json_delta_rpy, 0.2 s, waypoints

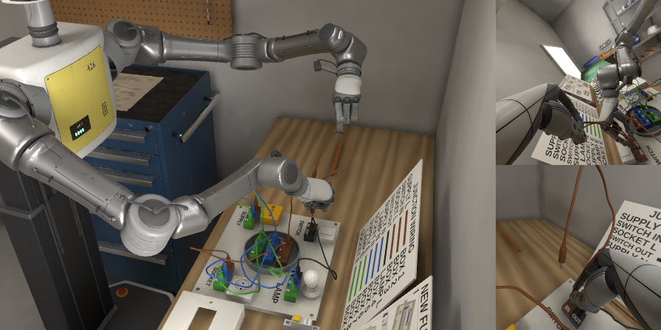R 685 168 102, -15 33 -93, 90 44 1, 0, tips 17 38 134, 18 59 135, 7 49 68, -11 47 60. L 727 241 308, 7 -34 -94, -20 92 -34, 0, tips 19 -46 123, 19 -58 124, 7 -48 68, -12 -47 60. Base. Camera 912 -895 966, -30 77 -56, 94 35 -3

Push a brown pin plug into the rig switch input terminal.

{"right": {"position": {"x": -0.3, "y": 0.3, "z": -19.2}, "rotation": {"roll": -0.1, "pitch": -0.5, "yaw": -3.5}, "thumb": {"thumb_x": 4.6, "thumb_y": 36.2, "thumb_z": -18.3}, "index": {"index_x": 8.0, "index_y": -36.0, "index_z": -21.0}, "middle": {"middle_x": 0.0, "middle_y": -0.1, "middle_z": -0.2}, "ring": {"ring_x": 0.0, "ring_y": 0.1, "ring_z": 0.0}}, "left": {"position": {"x": -0.6, "y": 0.4, "z": -18.3}, "rotation": {"roll": 0.2, "pitch": -0.2, "yaw": 0.1}, "thumb": {"thumb_x": 2.0, "thumb_y": -17.0, "thumb_z": -8.0}, "index": {"index_x": 3.1, "index_y": 15.6, "index_z": -9.3}, "middle": {"middle_x": 0.0, "middle_y": 0.5, "middle_z": 0.4}, "ring": {"ring_x": 0.5, "ring_y": 0.6, "ring_z": 0.2}}}
